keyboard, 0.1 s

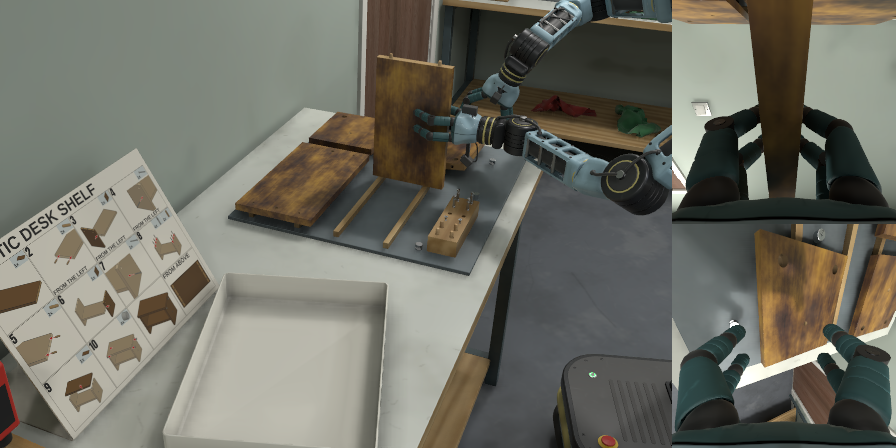R 351 760 1736, -39 90 17, -83 -43 36, 81, tips 18 -48 131, 19 49 132, -19 48 132, -19 -49 132. L 191 686 1586, -92 0 39, -39 -1 -92, 8, tips 19 9 130, 19 -16 130, -19 -15 130, -19 9 131. Base. Camera 869, 0 52 86, 100 -1 0

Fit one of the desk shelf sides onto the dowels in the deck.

R> d1 f1 s8 i2 j3 x19 thumb 0 4 0 index 0 -4 0 middle 0 -4 0 ring 0 4 0 L> x8
